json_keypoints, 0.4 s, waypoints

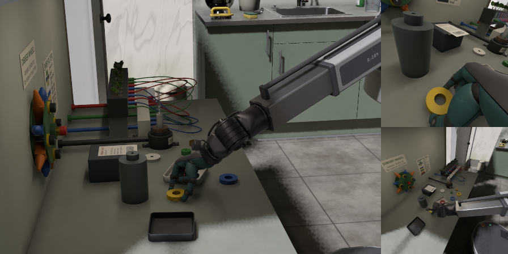R 776 217 814, 38 22 -90, 45 -89 -3, 28, tips 16 13 122, 15 79 123, 7 33 70, -8 29 64, -17 31 56. Camera 907 1580 1486, -12 -94 -33, -99 13 -2
{"arm": {"points": [730.7, 191.3, 922.0, 765.5, 238.9, 814.7, 787.1, 195.8, 813.5], "thumb": [15.8, 12.6, 122.2], "index": [15.3, 78.9, 123.0], "middle": [7.0, 32.7, 69.9], "ring": [-7.9, 28.9, 64.2], "little": [-17.2, 31.4, 56.0]}}

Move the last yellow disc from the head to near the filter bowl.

{"arm": {"points": [731.6, 191.6, 925.8, 762.3, 247.2, 818.8, 791.8, 188.3, 816.9], "thumb": [14.6, 1.7, 121.0], "index": [15.1, 93.3, 121.0], "middle": [6.0, 34.8, 82.5], "ring": [-8.5, 29.9, 70.4], "little": [-17.3, 31.3, 64.0]}}
